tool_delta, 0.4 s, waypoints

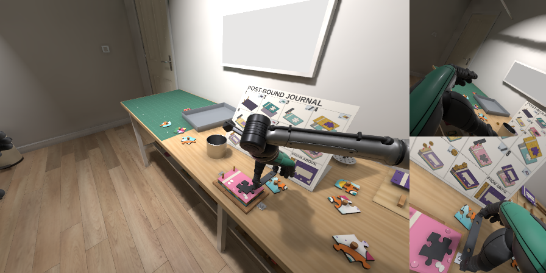R 175 366 348, -1 100 -3, 83 2 56, 90, tips 16 -1 125, 21 99 125, 4 108 125, -12 106 121, -28 102 104. L -357 167 206, 79 14 60, 50 41 -76, 96, tips 15 12 123, 21 -106 124, 4 -106 125, -13 -107 122, -28 -104 102. Base. Head 8 17. Camera 453, -2 52 86, 100 3 0

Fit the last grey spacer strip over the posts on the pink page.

R598469500500502499485t501511501i499489502m500500500l500500500 L500500500500500500500 B500500500
